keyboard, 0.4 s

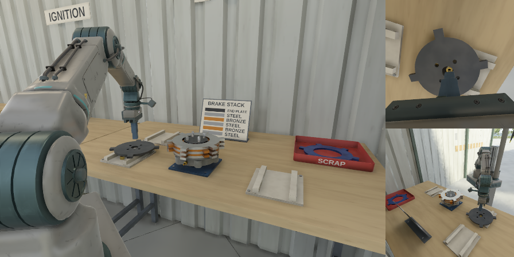R -255 284 920, 0 100 0, -5 0 -100, 0. Base. Camera 370, 0 27 96, 100 2 0

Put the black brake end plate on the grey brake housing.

> a8 f7 w3
